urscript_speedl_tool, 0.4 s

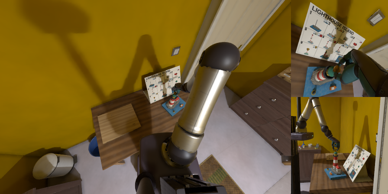R 268 703 525, 0 100 0, -12 0 99, 10, tips 15 28 124, 16 63 126, 6 45 70, -10 41 63, -22 40 56. Base. Camera 1752, 0 83 56, 100 0 0

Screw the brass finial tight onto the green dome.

speedl(in_tool([0.000, 0.000, 0.000, 0.00, 0.00, 0.00]), a=5)
rq_move(210)
set_thumb([-0.025, -0.024, 0.005])
set_index([0.015, 0.023, 0.005])
set_middle([0.000, 0.000, 0.000])
set_ring([0.000, 0.000, 0.000])
set_little([0.000, 0.000, 0.000])
set_base([0.000, 0.000, 0.000])
